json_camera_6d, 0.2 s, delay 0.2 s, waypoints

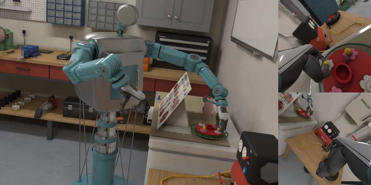R -22 91 1128, -10 95 29, 99 6 14, 26, tips 16 18 107, 16 75 108, 6 44 74. L 442 212 1614, -10 95 29, -16 -30 94, 3, tips 19 -33 107, 18 -58 108, 7 -45 63. Base. Camera 682, 10 -95 -29
{"right": {"position": [-0.022, 0.091, 1.128], "rotation": [-0.112, -0.304, 0.946, 0.989, 0.061, 0.137], "gripper": 0.026, "thumb": [0.016, 0.018, 0.107], "index": [0.016, 0.075, 0.108], "middle": [0.006, 0.044, 0.074]}, "left": {"position": [0.442, 0.212, 1.614], "rotation": [-0.982, -0.049, -0.183, -0.160, -0.303, 0.939], "gripper": 0.003, "thumb": [0.019, -0.033, 0.107], "index": [0.018, -0.058, 0.108], "middle": [0.007, -0.045, 0.063]}, "base": [0.000, 0.000, 0.000]}

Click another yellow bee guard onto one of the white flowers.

{"right": {"position": [-0.022, 0.092, 1.128], "rotation": [-0.108, -0.308, 0.945, 0.989, 0.066, 0.135], "gripper": 0.026, "thumb": [0.017, 0.019, 0.107], "index": [0.016, 0.075, 0.108], "middle": [0.007, 0.044, 0.074]}, "left": {"position": [0.442, 0.213, 1.614], "rotation": [-0.984, -0.054, -0.169, -0.144, -0.310, 0.940], "gripper": 0.008, "thumb": [0.019, -0.029, 0.107], "index": [0.018, -0.061, 0.109], "middle": [0.007, -0.045, 0.063]}, "base": [0.000, 0.000, 0.000]}
